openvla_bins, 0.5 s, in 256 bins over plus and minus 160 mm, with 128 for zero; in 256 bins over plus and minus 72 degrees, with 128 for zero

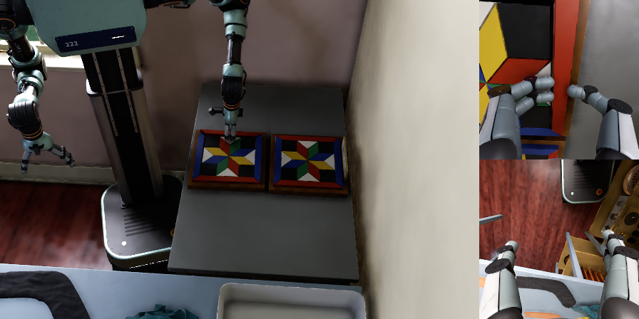R -626 19 1624, 1 65 76, 97 -19 15, 126, tips 0 -75 146, 12 74 147, -12 74 147. L -33 -97 1894, -3 66 75, 6 -75 66, 18, tips 0 20 130, 12 -15 131, -12 -15 131. Base. Camera 1402, -1 -66 -75

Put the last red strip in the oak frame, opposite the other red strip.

128 128 128 128 128 128 255 128 128 128 128 128 128 128 128 128 127 129 129 128 130 126 6 128 128 128 128 128 128 128 128 128 128 128 128
